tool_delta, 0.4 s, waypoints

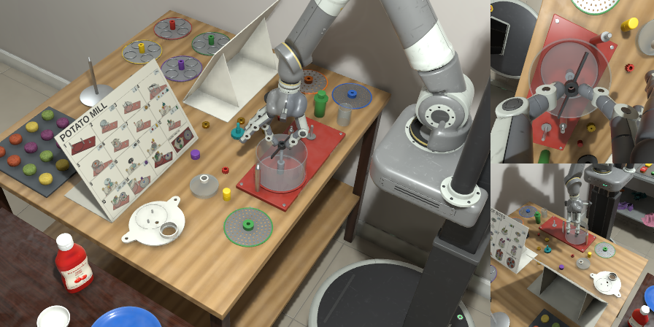R 108 1220 1268, -7 99 -15, -97 -3 23, 19, tips 0 -23 176, 30 109 169, 0 19 178, -30 109 169. Camera 1373, 0 72 69, 100 0 0

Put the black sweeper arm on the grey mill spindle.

R500500506500500500485t500503499i500501499m500496499r500501499
